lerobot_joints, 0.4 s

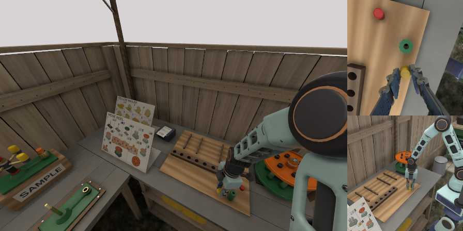R joints -31 26 -4 130 5 24 72, 353 174 72, 1 1 -100, -75 -66 -1, 25. Torso joints 424. Base. Camera -12 191 728, 64 52 -57, 63 -77 0
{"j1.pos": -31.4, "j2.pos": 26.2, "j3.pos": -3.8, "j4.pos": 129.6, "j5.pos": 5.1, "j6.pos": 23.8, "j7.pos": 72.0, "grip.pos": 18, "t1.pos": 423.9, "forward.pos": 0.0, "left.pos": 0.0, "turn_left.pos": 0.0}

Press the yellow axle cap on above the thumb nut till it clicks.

{"j1.pos": -21.5, "j2.pos": 18.5, "j3.pos": -2.1, "j4.pos": 122.4, "j5.pos": 2.0, "j6.pos": 38.8, "j7.pos": 52.7, "grip.pos": 1, "t1.pos": 423.8, "forward.pos": 0.1, "left.pos": 0.0, "turn_left.pos": 0.0}
